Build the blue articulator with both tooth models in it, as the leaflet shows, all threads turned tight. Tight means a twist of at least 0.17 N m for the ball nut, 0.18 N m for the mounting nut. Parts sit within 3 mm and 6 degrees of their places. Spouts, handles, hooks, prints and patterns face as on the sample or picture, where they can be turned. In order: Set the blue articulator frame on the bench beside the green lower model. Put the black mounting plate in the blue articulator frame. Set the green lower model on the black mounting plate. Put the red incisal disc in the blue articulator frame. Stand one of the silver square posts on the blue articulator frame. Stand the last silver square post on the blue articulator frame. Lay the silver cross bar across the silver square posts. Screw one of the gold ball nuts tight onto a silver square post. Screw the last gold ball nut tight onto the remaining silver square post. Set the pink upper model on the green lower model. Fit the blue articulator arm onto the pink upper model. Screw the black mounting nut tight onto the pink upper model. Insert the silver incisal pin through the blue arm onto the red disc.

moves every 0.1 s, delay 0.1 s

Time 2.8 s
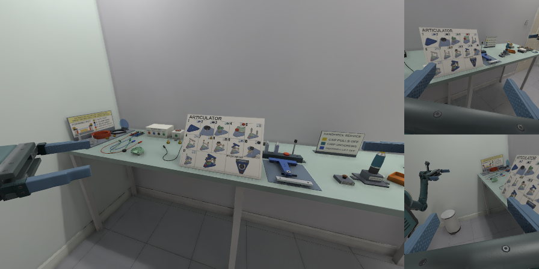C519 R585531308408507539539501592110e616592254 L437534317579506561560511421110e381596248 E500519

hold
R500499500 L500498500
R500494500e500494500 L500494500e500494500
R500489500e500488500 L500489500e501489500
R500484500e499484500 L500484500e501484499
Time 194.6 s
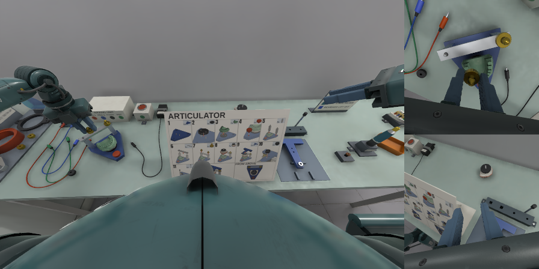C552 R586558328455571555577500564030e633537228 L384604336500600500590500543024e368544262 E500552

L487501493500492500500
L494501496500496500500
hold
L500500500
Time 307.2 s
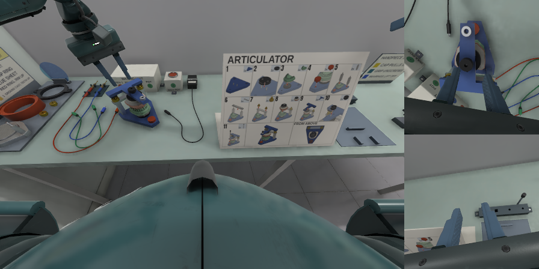C552 R627527358494566575600501507032e631529253 L434558351511599513425517436037e383517284 E500552

R542528528502520500500 L494494495503483493500
R539531525502520500500 L493495494502483493500
R536534523502520499500 L493496495502484492500
R533538521502520499500 L493496495501484492500
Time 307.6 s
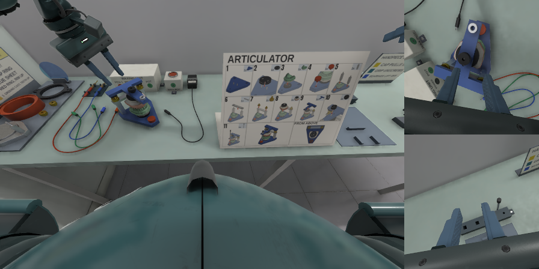C552 R645539370516564575598501478032e629529259 L431555349517596520447526420037e377519278 E500552

R529540518503519499500 L493496494501483492500
R524539514502517499500e495502513 L493496494501484492500
R517531509501513499500e496503512 L492496495501484492500
R510520506501508499500e497503508 L492496495501484491500
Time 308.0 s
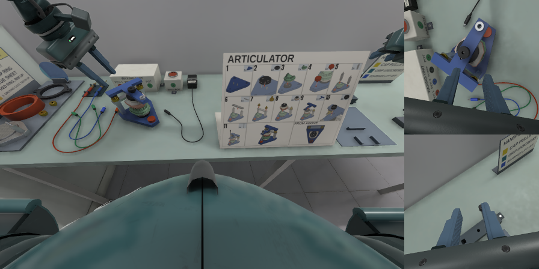C552 R657555377536562569589501454032e627531265 L428553346523594527472533410037e373521271 E500552

R504512502501504500500 L493497494500484491500
R501503500 L493497494500484490500
L492497494500485490500
L492497494500485490500
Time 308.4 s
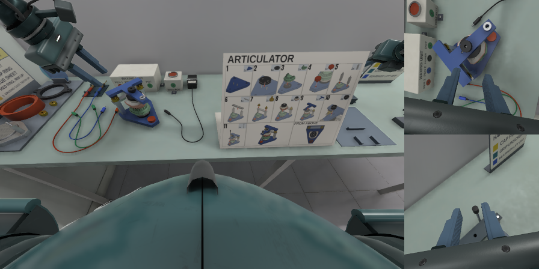C552 R659559378540561568586501449032e627531266 L424552344529590534499535406037e369524264 E500552

L493498494499485490500
L493497494499485489500
L492498494499485489500
R500500500 L492498494499485489500
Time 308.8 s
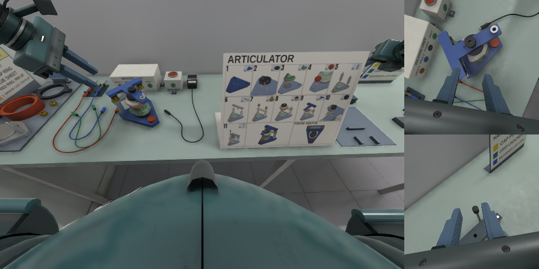C552 R659559378540561568586501449032e627531266 L421551341535585540526532409037e366528256 E500552

L492499494498486489500
L492499494498486489500
L492499494498486488500
L493499494498486488500
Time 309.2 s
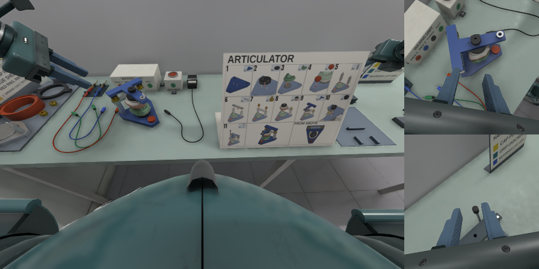C552 R659559378540561568586501449032e627531266 L417551339539580546550523417037e364532249 E500552

L492500494498487488500
L492500494497487487500
L493501494497488488500
L494501495498489489500
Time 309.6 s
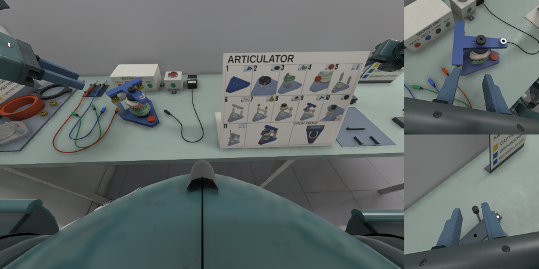C552 R659559378540561568586501449032e627531266 L414550336544574551569509428037e363536241 E500552

L495501496498492491500
L497501498498495494500
L499501499
L500501500500499500500
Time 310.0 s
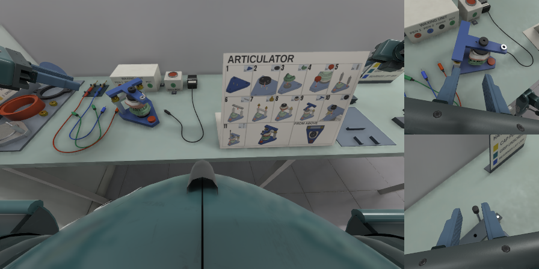C552 R659559378540561568586501449032e627531266 L412551335547570554576499435037e363537238 E500552

hold
hold
R502503503
R504507506
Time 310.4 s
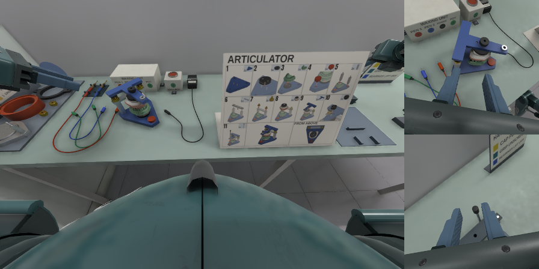C552 R659559378540561568586501449032e627531266 L412551335546570554577499436037e363537238 E500552

R506513509 L500500500
R508518512
R508519512500500499500
R506519509
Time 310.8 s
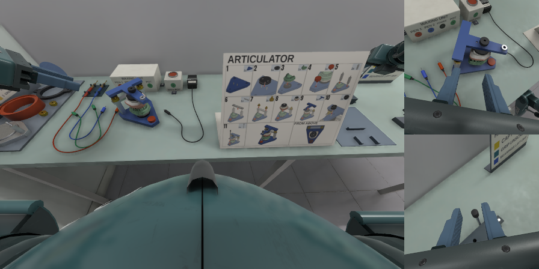C552 R662565382540561568586501449032e625533272 L412551334546570554577499436037e363537238 E500552

R503516505
R502513502
R501509501
R500506500
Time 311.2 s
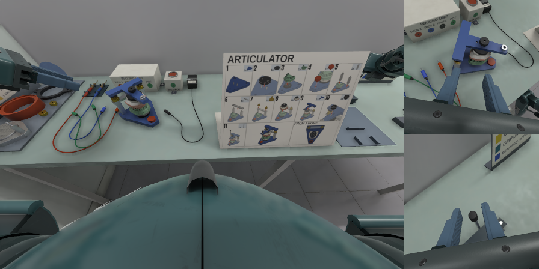C552 R663572384540561568586500449032e624535274 L412551334546570554577499436037e363537238 E500552

R499503500
hold
hold
R500500500500500500468
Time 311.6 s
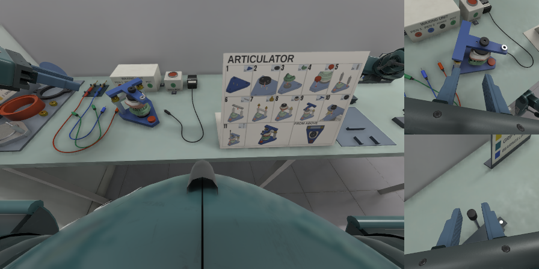C552 R663573384540561568586500449032e624535274 L412551334546570554577499436037e363537238 E500552

hold
hold
hold
hold
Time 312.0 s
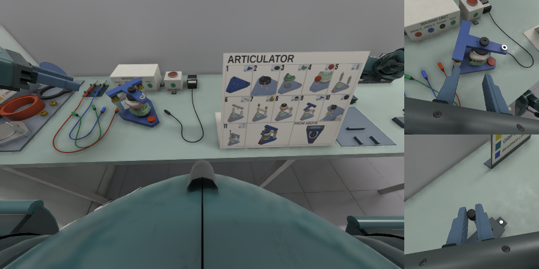C552 R663573384540561568586500449013e624535274 L412551334546570554577499436037e363537238 E500552

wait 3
R500492500
R500484500
R500480500
R500482500
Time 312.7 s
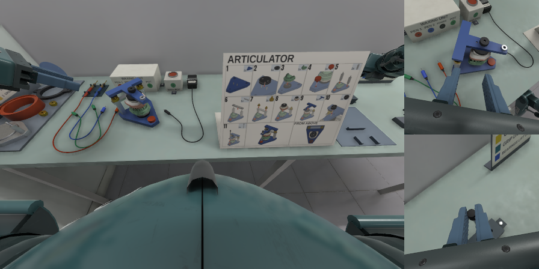C552 R663569384540561568586500449012e624534273 L412551334546570554577499436037e363537238 E500552

R497484501500499500500
R493485502500498500500
R484478505500495500500
R475471506500493500500
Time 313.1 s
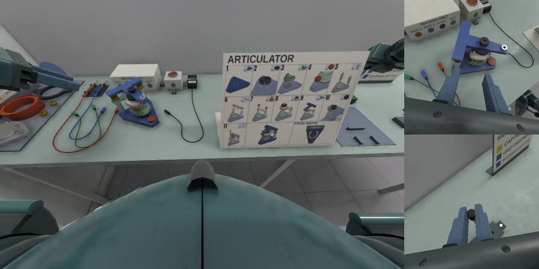C552 R661562385539561569587500451012e624532273 L412551334546570554577499436037e363537238 E500552

R466467507500491500500
R460466507500490500500
R455468506500489500500e498487500
R453471504500489500500
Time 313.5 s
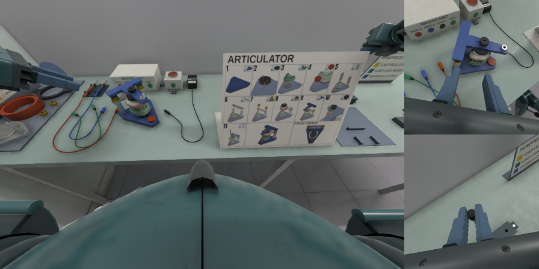C552 R646547388529561574593500463012e623527274 L412551334546570554577499436037e363537238 E500552

R452475502500489500500
R449477501500489500500
R448479500500489500500
R448482499500489500500
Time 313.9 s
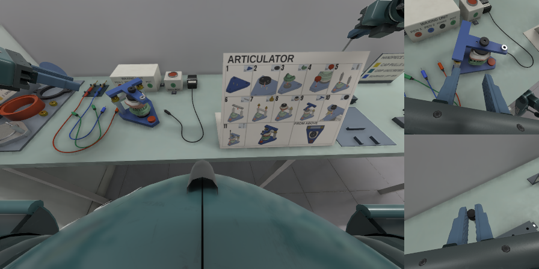C552 R624536389517561578598500479012e622524275 L412551334546570554577499436037e363537238 E500552

R448484498500489500500
R447485497500489500500
R446486496500489500500e494490506
R445488496499489500500
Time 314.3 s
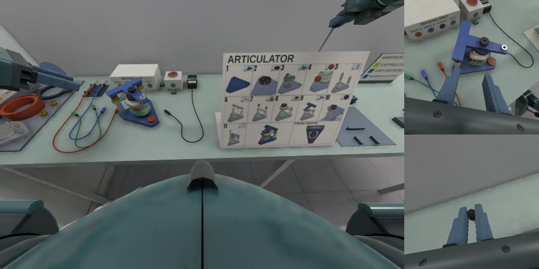C552 R601529388504561579600499495012e620521277 L412551334546570554577499436037e363537238 E500552

R445489495500489500500
R446491495500489501500
R446492494500489501500
R445493493500489500500
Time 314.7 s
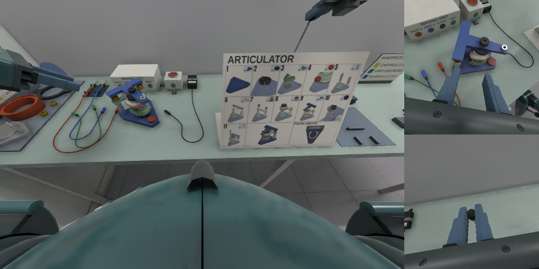C552 R577525386491561579599500512012e616518282 L412551334546570554577499436037e363537238 E500552

R444494492500489500500e487490512
R446495492500489500500
R445495491500489500500
R446497491500489500500
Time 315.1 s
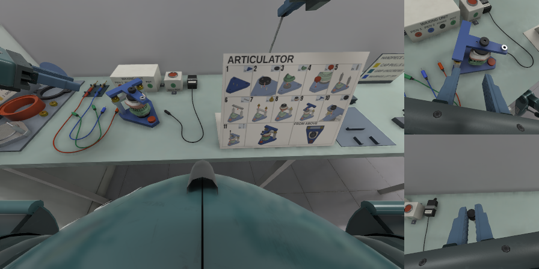C552 R553522383478561576596499528012e610514287 L412551334546570554577499436037e363537238 E500552

R445498490500489500500
R445498490500489500500
R446499489500489500500e479492514
R446500489500489500500e478492513
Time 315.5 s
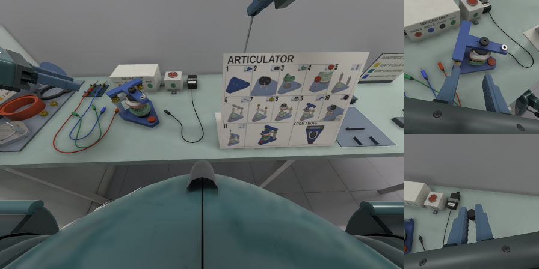C552 R529522378466561572590499543012e601512294 L412551334546570554577499436037e363537238 E500552

R446500488500489500500
R447502487500489500500
R447503487500489501500
R446503486500489501500
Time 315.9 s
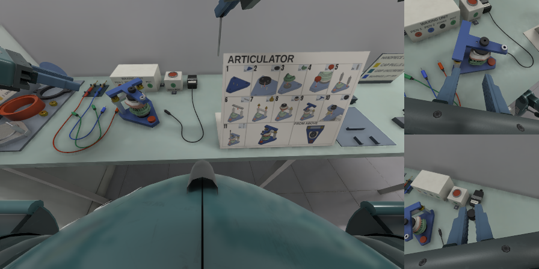C552 R506522373455561565582499557012e590510301 L412551334546570554577499436037e363537238 E500552

R447505485500489500500
R447506484500489500500
R448507483500489500500e470498510
R448508482500489500500
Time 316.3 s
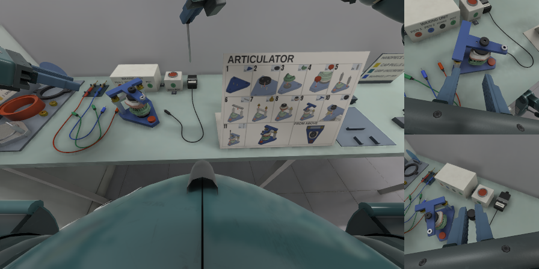C552 R482524367445561557571500570012e577510306 L412551334546570554577499436037e363537238 E500552

R450510481500489500500
R451513480500489500500
R454514479500490501500
R459514479500491501500
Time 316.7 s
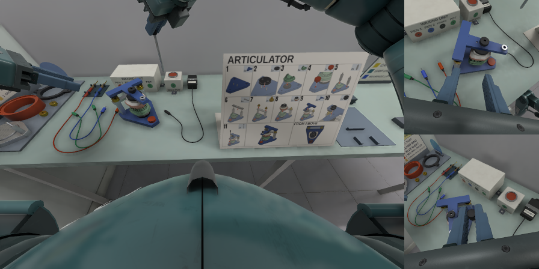C552 R460529359437562547559499581012e563512310 L412551334546570554577499436037e363537238 E500552

R471512483500493500500
R483508489500495500500
R492504495
hold
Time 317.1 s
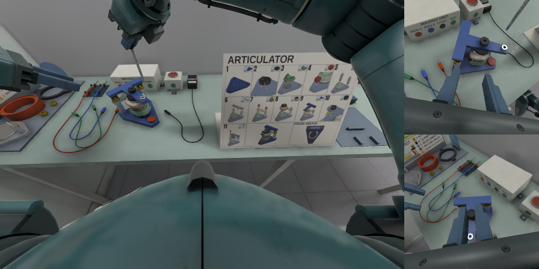C552 R449534352432562541551500586012e557514311 L412551334546570554577499436037e363537238 E500552

R500500500
hold
R500500500
R500502497
R499504493
R499507489
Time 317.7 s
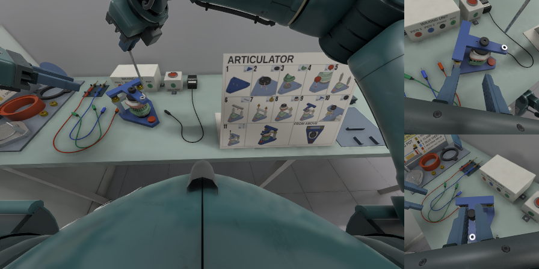C552 R449535351432561541551500586012e558514311 L412551334546570554577499436037e363537238 E500552

R499510487500500501500
R499511488
R499511491
R499509495
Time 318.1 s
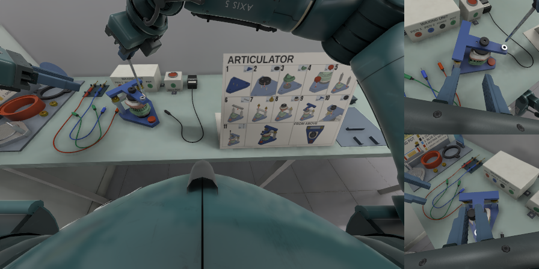C552 R448539346432561541551500586012e559515311 L412551334546570554577499436037e363537238 E500552

R500508498
R501507500
R500506500
R500504500
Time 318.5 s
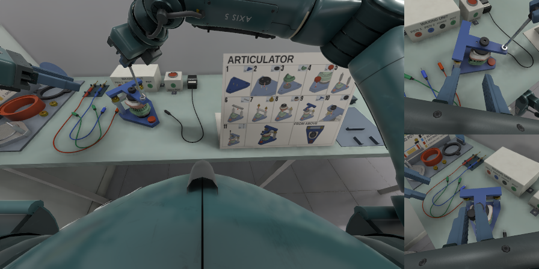C552 R448542345432561540551500586012e559516311 L412551334546570554577499436037e363537238 E500552

R500503501
R500503501
hold
hold
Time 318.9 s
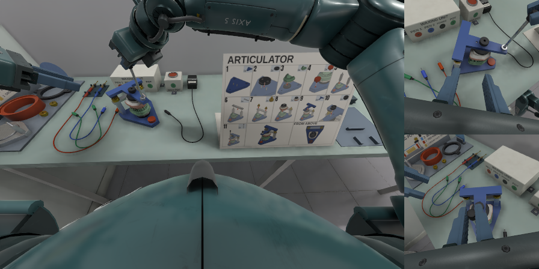C552 R448543345432561540551500586012e559516311 L412551334546570554577499436037e363537238 E500552

hold
R500504501
R500507500e499500500
R500512500e501501500
R500516500
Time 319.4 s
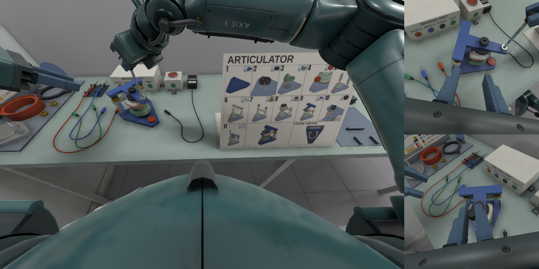C552 R448545345432561541551500586012e560517311 L412551334546570554577499436037e363537238 E500552

R500520501
R499521501
R499522500
R500522500
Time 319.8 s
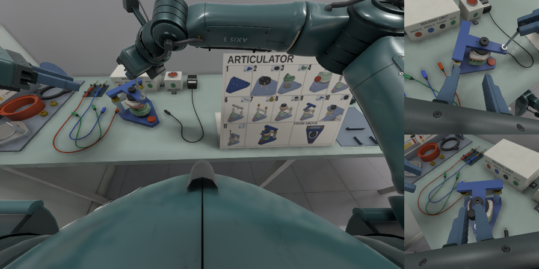C552 R448552345432561541551500586012e560520312 L412551334546570554577499436037e363537238 E500552

R500522500
R500522500
R499521500
R499519500
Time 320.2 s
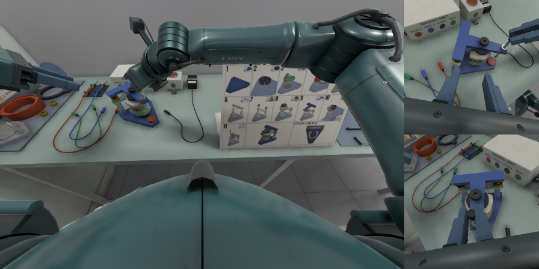C552 R448561345432560541551500586012e560525313 L412551334546570554577499436037e363537238 E500552

R500516500
R500512500
R500508500
R500506500
